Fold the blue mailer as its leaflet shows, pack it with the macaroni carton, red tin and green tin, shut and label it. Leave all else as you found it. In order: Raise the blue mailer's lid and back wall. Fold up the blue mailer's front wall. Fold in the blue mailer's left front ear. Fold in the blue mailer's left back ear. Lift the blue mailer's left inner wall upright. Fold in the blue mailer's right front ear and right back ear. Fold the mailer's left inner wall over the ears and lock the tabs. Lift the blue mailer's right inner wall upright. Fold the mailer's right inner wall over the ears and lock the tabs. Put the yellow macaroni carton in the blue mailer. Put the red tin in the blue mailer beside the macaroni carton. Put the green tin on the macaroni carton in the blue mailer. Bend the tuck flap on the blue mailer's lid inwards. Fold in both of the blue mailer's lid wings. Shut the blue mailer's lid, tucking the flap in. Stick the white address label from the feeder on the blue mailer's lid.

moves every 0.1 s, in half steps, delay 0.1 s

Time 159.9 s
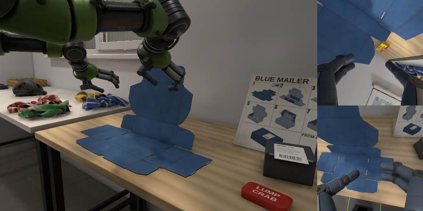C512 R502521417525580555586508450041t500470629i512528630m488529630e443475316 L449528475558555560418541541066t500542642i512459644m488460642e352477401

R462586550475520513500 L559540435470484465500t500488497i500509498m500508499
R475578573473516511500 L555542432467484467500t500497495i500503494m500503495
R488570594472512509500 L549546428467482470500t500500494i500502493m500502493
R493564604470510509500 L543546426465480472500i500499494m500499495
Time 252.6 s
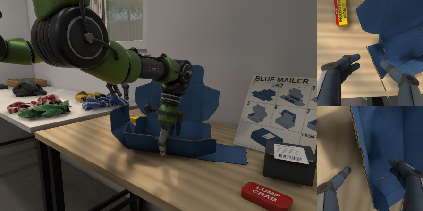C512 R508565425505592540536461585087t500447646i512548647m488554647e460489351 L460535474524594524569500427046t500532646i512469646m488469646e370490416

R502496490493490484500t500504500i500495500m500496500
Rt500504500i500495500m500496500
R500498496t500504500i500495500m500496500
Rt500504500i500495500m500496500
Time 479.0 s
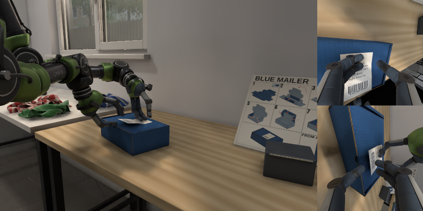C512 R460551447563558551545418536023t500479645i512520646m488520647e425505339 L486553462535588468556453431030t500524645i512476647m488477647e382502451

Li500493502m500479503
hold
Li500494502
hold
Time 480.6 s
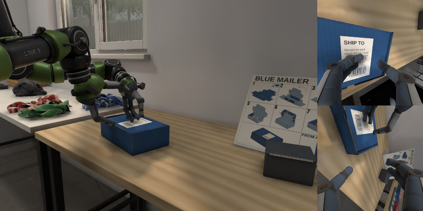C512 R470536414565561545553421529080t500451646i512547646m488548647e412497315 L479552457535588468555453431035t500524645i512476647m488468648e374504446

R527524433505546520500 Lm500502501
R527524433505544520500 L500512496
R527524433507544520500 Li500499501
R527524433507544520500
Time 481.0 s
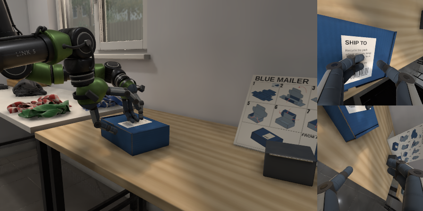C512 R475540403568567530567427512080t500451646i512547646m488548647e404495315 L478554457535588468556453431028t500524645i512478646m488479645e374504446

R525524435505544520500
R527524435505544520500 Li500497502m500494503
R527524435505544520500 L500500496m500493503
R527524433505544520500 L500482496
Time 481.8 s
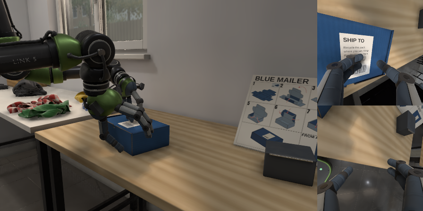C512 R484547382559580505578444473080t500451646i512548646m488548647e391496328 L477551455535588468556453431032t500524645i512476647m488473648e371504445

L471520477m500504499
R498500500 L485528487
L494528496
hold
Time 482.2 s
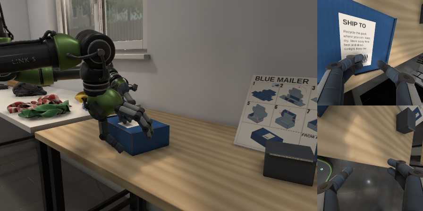C512 R484547381559580505578444472080t500451646i512548646m488548647e391496329 L471553451535588468556453431030t500524645i512477647m488476647e365505441

hold
Li500499501
Li500498501m500496501
Lm500495501
Li500497501
Lm500494502
Li500496502m500494502
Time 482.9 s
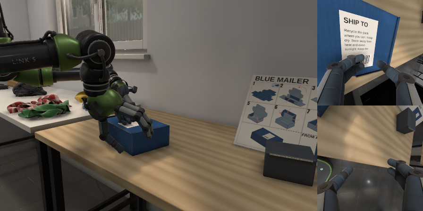C512 R484547381559580504578444472080t500451646i512548646m488548647e391496329 L471554451535588468556453431027t500524645i512479646m488480645e365505441

Lm500493502
hold
Li500495502m500492502
hold
Lm500491503
L498502500t500504500i500490502m500487503
L496474500t500513500i500480501m500476501
L488446499502500502500t500520500i500468499m500464499
L454440498512502509500t500521500i500464497m500460497
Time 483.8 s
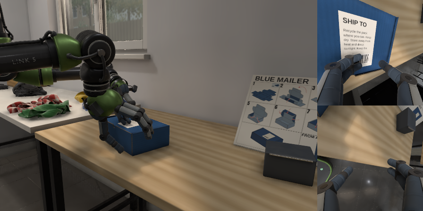C512 R484548381559580504578444472080t500451646i512548646m488548647e391496329 L471552450535588468556453431046t500532646i512468648m488468647e365505441

L414452496523502515500i500485499m500481498
L380476493533504522500i500500499m500501500
L366490492537504526500i500507501m500510501
L362498492537504526500i500506501m500510501
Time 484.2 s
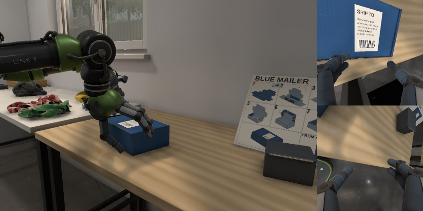C512 R484547381559580504578444472080t500451646i512548646m488548647e391496329 L457545450527594480558467425086t500549646i512448646m488444646e357505437

L362502492537504528500
L362504494539504528500
L362504494539504528500
L362504494539504526500
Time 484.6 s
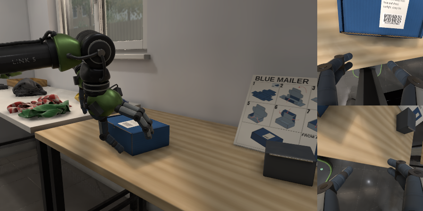C512 R484547381559580504578444472080t500451646i512548646m488548647e391496329 L434546449512599500559493420080t500549646i512452647m488452647e341503430

L362504494537504526500
L362504492537504528500
L362504492539504528500
L362504492539502528500
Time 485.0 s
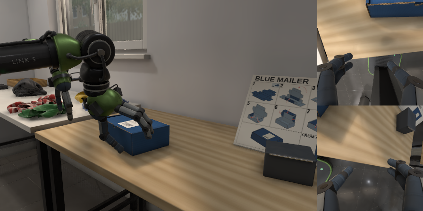C512 R484547381559580505578444472080t500451646i512548646m488548647e391496329 L411546449497598522557519420080t500549646i512452647m488452647e322497427

L370504494537502526500
L408504498525502517500
L450502502
hold
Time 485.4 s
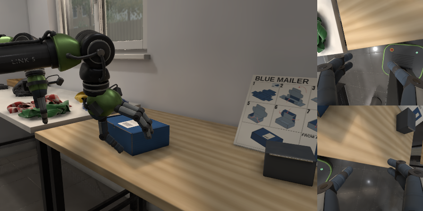C512 R483547381559580505578444472080t500451646i512548646m488548647e391496329 L391547448485591540552541425080t500549646i512452647m488452647e305487437

L498500500502500502500
hold
hold
hold
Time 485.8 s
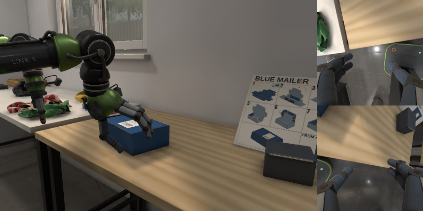C512 R484547381559580504578444472080t500451646i512548646m488548647e391496329 L390547448485590541551543425080t500549646i512452647m488452647e304486439

hold
hold
hold
hold
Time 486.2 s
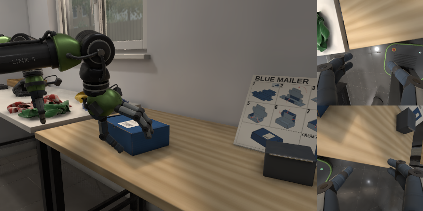C512 R484547381559580504578444472080t500451646i512548646m488548647e391496329 L390547448484590541551543425080t500549646i512452647m488452647e304487439

hold
hold
hold
hold
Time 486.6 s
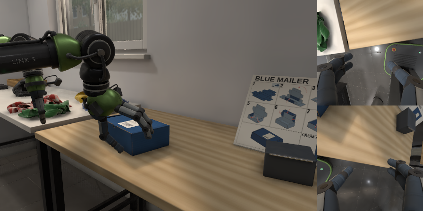C512 R484547381559580504578444472080t500451646i512548646m488548647e391496329 L390547448484590541551543425080t500549646i512452647m488452647e304487439

hold
hold
hold
hold
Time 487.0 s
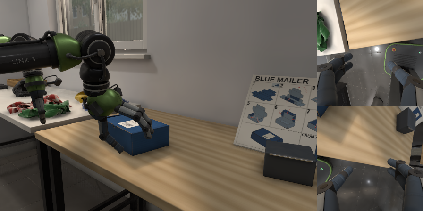C512 R484547381559580504578444472080t500451646i512548646m488548647e391496329 L390547448484590541551543425080t500549646i512452647m488452647e304487439

done
